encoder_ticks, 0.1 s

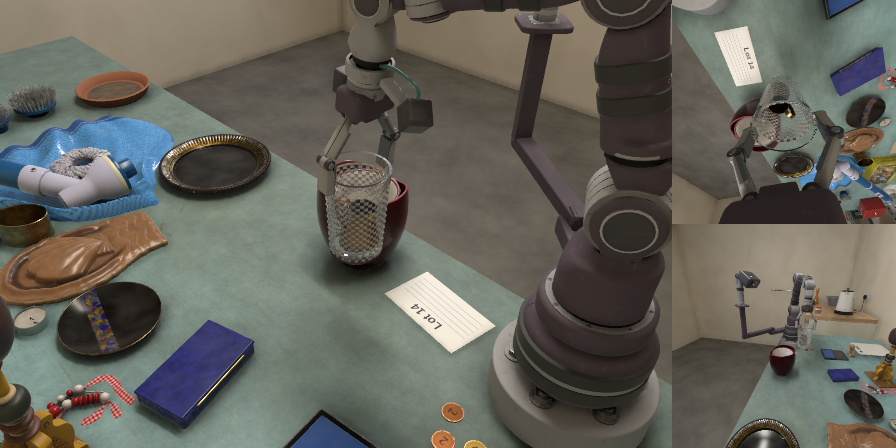R joints 19 8 -4 99 6 66 18, 234 -114 218, 9 -9 -99, 73 68 0, 72. Camera 231 424 550, 4 -80 -60, -100 -4 -1
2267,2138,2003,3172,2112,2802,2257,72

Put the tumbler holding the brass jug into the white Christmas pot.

2404,2221,1970,2951,2016,2933,2184,64
